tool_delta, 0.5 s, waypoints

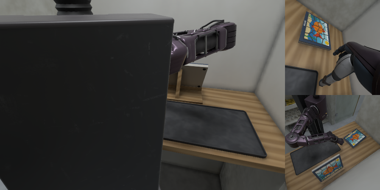R -35 331 775, -2 100 2, -79 -3 61, 52, tips 13 -4 105, 12 83 105, 6 37 62, -8 34 55, -18 33 50. Base. Camera 1307, 0 50 87, 100 0 0

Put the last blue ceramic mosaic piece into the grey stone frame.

R499496500501500499500t500500500i500500501m500500500r500500500l501500499 B500500500
